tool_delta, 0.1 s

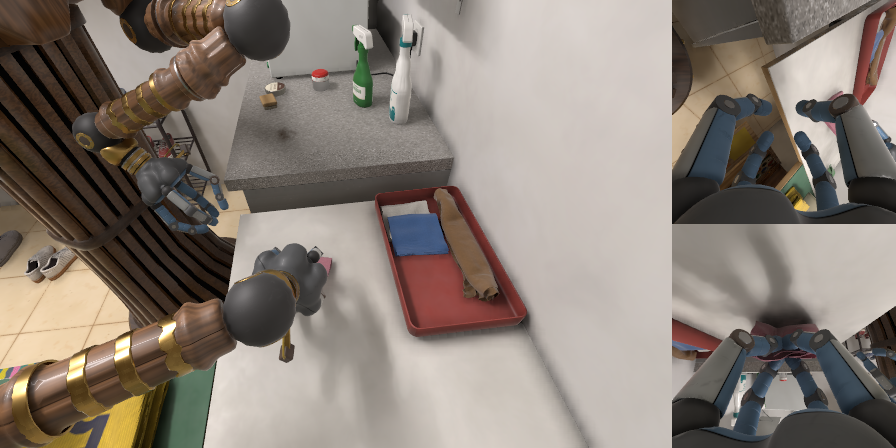R -101 534 360, 1 74 67, -70 -48 53, 6, tips 0 -13 176, 11 -5 175, -1 12 175, -12 3 174. L -335 536 535, 64 75 -16, 69 -47 55, 54, tips 0 37 179, 37 0 178, 0 -37 179, -37 0 178. Base. Camera 1419, -4 74 68, 100 5 0

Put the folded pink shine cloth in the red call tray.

R506492501501501500494t500513492i480504487m501480487r519497488 L500500500500500500501t500500499i500500500m500500499r500500500 B500500500
